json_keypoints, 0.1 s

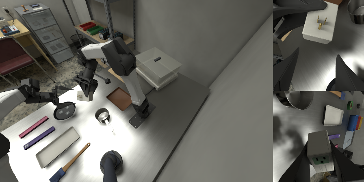R 329 -133 130, -21 74 -64, -31 57 76, 43. L 397 -62 120, -24 -81 -54, -50 58 -64, 75. Camera -110 -55 637, 41 -44 -80, -74 -68 0
{"right": {"points": [353.6, -221.1, 207.1, 338.2, -150.6, 106.1, 318.9, -114.5, 154.0]}, "left": {"points": [426.3, 34.5, 184.8, 373.5, -34.6, 89.4, 421.0, -89.8, 150.4]}}

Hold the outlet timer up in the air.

{"right": {"points": [353.6, -221.1, 207.1, 337.4, -149.3, 108.0, 319.8, -115.8, 152.1]}, "left": {"points": [425.6, 33.7, 185.0, 372.7, -35.4, 89.7, 420.3, -90.6, 150.7]}}
